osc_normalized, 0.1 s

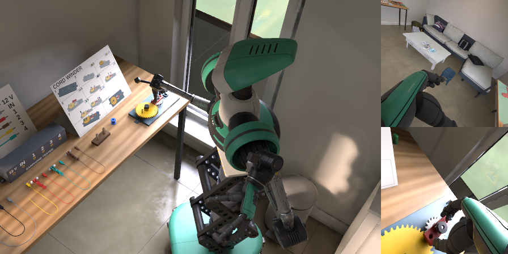R 247 -575 61, 0 0 -100, -33 -94 0, 47, tips 16 16 124, 24 77 125, 7 78 125, -10 41 63, -21 39 58. L 222 503 568, 85 -1 -53, 8 -98 15, 96, tips 15 12 123, 21 -106 124, 4 -106 125, -13 -107 122, -28 -104 102. Base. Camera 496 1119 1613, -18 -67 -72, -98 18 8

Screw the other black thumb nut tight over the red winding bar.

[0.000, -0.002, 0.001, -0.005, -0.001, 0.001, -0.16, 0.005, 0.036, 0.007, 0.000, 0.000, 0.000, 0.000, 0.000, 0.000, 0.000, 0.000, 0.000, 0.000, 0.000, 0.000, 0.000, 0.000, 0.000, 0.000, 0.000, 0.000, -1.00, 0.000, 0.000, 0.000, 0.000, 0.000, 0.000, 0.000, 0.000, 0.000, 0.000, 0.000, 0.000, 0.000, 0.000, 0.000, 0.000, 0.000, 0.000]
